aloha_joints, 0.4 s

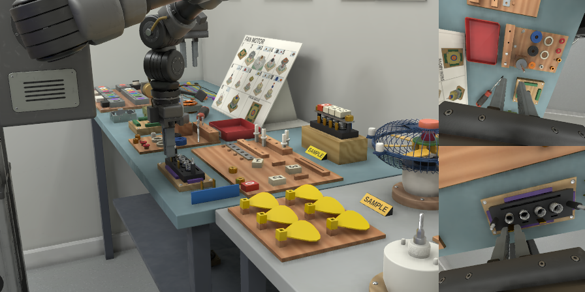R joints 106 -15 -115 121 -57 -1 38, 308 28 907, 0 0 -100, 7 -100 0, 11. L joints 134 46 -129 120 -71 22 -113, 450 350 1074, 0 0 -100, -100 0 0, 21. Torso joints 748. Base. Camera 69 -1175 1274, 28 92 -28, 95 -30 -3
[2.334, 0.810, -2.255, 2.092, -1.247, 0.387, -1.977, 0.19, 1.848, -0.258, -2.006, 2.109, -1.000, -0.011, 0.660, 0.10, 0.748, 0.000, 0.000, 0.000]

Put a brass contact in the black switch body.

[2.333, 0.809, -2.255, 2.090, -1.247, 0.388, -1.979, 0.19, 1.822, -0.264, -2.027, 2.094, -0.997, -0.032, 0.648, 0.00, 0.748, 0.000, 0.000, 0.000]
